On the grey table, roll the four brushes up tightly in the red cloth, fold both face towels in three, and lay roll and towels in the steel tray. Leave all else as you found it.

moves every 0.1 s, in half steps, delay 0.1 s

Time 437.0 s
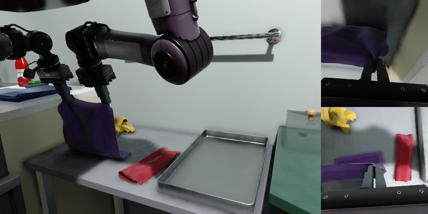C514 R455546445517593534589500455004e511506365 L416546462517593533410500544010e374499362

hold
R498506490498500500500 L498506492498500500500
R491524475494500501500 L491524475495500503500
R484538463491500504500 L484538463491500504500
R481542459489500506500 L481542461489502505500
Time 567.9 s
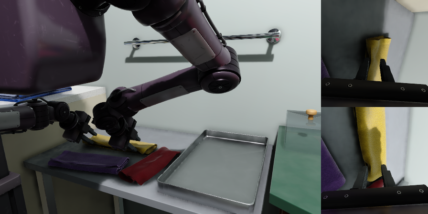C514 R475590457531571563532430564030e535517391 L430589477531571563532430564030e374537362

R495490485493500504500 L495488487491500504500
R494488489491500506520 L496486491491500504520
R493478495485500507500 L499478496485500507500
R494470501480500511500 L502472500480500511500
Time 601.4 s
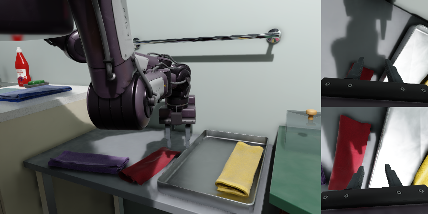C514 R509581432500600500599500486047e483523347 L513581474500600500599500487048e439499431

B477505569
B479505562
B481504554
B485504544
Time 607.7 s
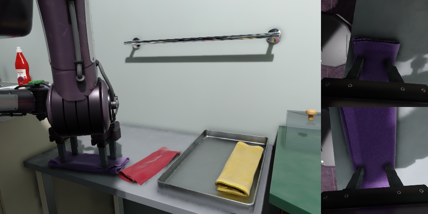C514 R455595434500600500528500596049e468525346 L417595445500600500528500596050e365526373

hold
R500502498 L500502498
R500504498 L500504498
hold
hold
hold
R500504498500500500496 L500504498500500500496
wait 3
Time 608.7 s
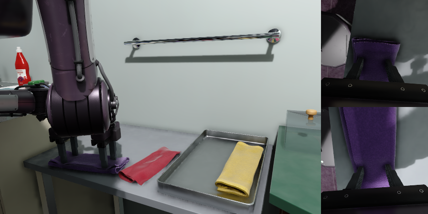C514 R455595434500600500528500596047e468525346 L417595445500600500528500596050e365526373

R500504498500500500496 L500504498498502500506
L500504498498502500506
R502504498500500500496 L500504498500500500506
L498504498500500500506
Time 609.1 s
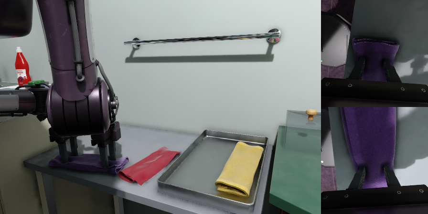C514 R455596435500600500529500596038e468525346 L418595446500600499529500596042e365526373

R500504498500500500496 L498504496500500500506
L500506496500500500506
R500504496500500500496 L500506496500500500506
L498504498500500500506
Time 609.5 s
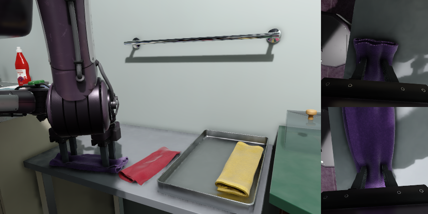C514 R455596435500600500529500596031e468525346 L418595446501600500529500596035e365526373

R502506496500500500496 L498504498500500500506
L498506496500500502506
R502504498500500500496 L498506496500500502506
L498504498500500500506
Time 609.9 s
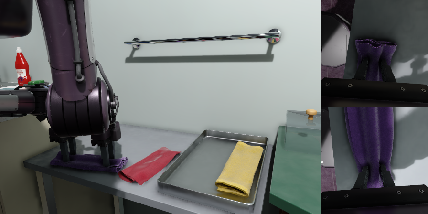C514 R455596435500600501528500596025e468525346 L418595446500600500529500596028e365526373

R500506496498500500496 L500504498500500500506
L500506496500500500506
R502504496500500500496 L498506496498500500506
L498504496498500500506
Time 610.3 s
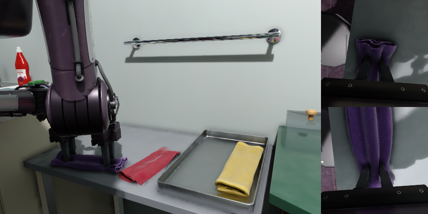C514 R455596435500600500529500596019e468525347 L418596446501600500529500596022e365526373

R502506496500500500496 L498506498500500502506
L498506498500500502506
R500504496500500498496
L498506496500500500506
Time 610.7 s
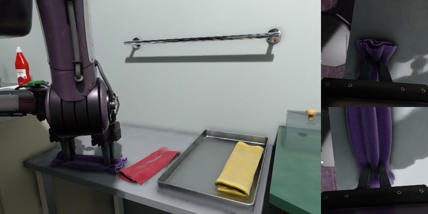C514 R455596435499600501529500596017e468525346 L418595446500600500529500596018e365526373

R502506498498500500496
L498506496500500500506
R500504498500500500496
L498506498498500502506
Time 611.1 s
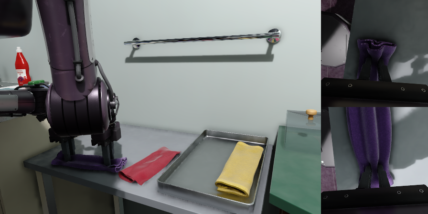C514 R455595435500600500529500596014e468525347 L418595446501600500528500596015e365526373

R502506496500500500506
L498506496500500500506
hold
hold
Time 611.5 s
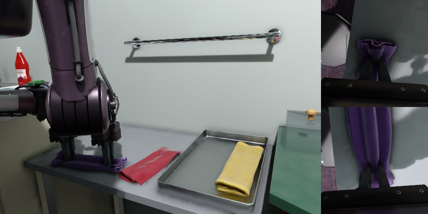C514 R455595435500600500529500596014e468525346 L418595446501600500528500596015e365526373

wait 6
L498508496
hold
hold
R502496498 L498498496
R502488498 L498490496
R500482498500500500506 L498484498498500502506
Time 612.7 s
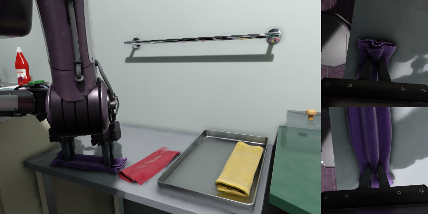C514 R455595435500600500529500596014e468525346 L418595446501600500528500596015e365526373

R500476496 L500478498
R500474496 L500474498500500500500
R500474498500500500506 L500474498
R502472498500502500500 L502472500500502500500
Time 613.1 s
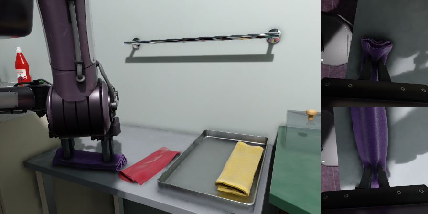C514 R455591434500600500529500596013e468525345 L417591446500600499528500596014e365526372

R502472498 L504470502500504500506
R504470496500506500500 L504468504500506500500
R503468494500508498500 L507466505500506500500
R503464494500510498500 L509466507500508500500
